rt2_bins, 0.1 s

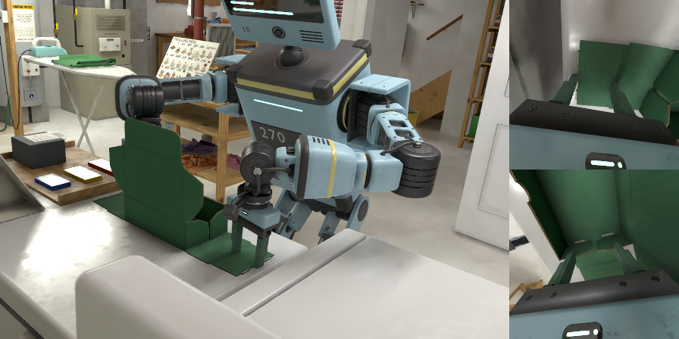R 543 -96 77, 1 1 -100, 100 -1 1, 71. L 534 232 15, -2 -7 -100, -7 -100 7, 59. Base. Camera 1234 807 517, -73 -60 -33, -65 76 7

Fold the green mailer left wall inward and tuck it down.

0 128 128 128 128 128 128 88 128 128 128 127 127 127 125 128 128 128
